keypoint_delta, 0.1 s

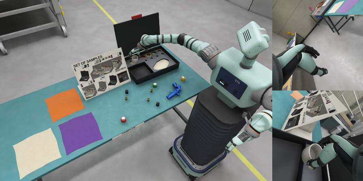R -16 1044 1308, 0 100 -1, -100 0 3, 51, tips 13 5 104, 17 69 105, 3 69 105. L 467 876 408, 0 100 0, 85 0 52, 50, tips 13 -8 105, 18 -71 105, 4 -71 105. Base. Camera 1180, 0 75 66, 100 0 0

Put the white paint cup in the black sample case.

R491511536483501499513500506t501514499i500490499m500494499 L500500500504500502496500498t500500500i500500500m500500500
